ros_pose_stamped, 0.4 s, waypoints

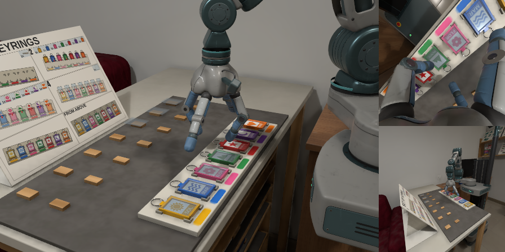R 412 5 921, 0 0 -100, 100 0 0, 57, tips 0 -38 157, 124 0 138, 0 38 158, -124 0 138. Camera 106 743 1276, 41 -82 -39, -89 -45 0
pose: {position: {x: 0.4117, y: 0.0051, z: 0.9212}, orientation: {x: -0.707, y: -0.708, z: -0.001, w: 0.002}}
gripper: {position: 0.0567}
thumb: {thumb_x: 0.0000, thumb_y: -0.0377, thumb_z: 0.1573}
index: {index_x: 0.1239, index_y: 0.0000, index_z: 0.1380}
middle: {middle_x: 0.0000, middle_y: 0.0380, middle_z: 0.1576}
ring: {ring_x: -0.1240, ring_y: 0.0000, ring_z: 0.1382}

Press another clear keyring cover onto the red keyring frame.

pose: {position: {x: 0.5587, y: -0.0420, z: 0.9248}, orientation: {x: -0.706, y: -0.708, z: 0.001, w: -0.001}}
gripper: {position: 0.0560}
index: {index_x: 0.1234, index_y: 0.0000, index_z: 0.1386}
middle: {middle_x: 0.0000, middle_y: 0.0383, middle_z: 0.1570}
ring: {ring_x: -0.1239, ring_y: 0.0000, ring_z: 0.1382}
